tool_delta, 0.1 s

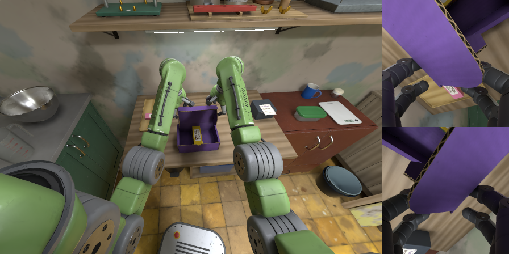R 129 490 531, -2 96 28, -67 -22 71, 45, tips 18 -31 147, 18 30 147, -18 31 146, -18 -30 147. L -66 491 514, -2 96 28, -56 22 -80, 45, tips 18 31 147, 18 -30 147, -18 -30 146, -18 29 147. Base. Camera 689, 0 77 64, 100 0 0

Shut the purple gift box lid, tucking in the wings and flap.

R512490508494496500499t501502499i500500500m500500500r500501500 L512511508505496500499t500499500i500500500m500500500r500500500 B500500500
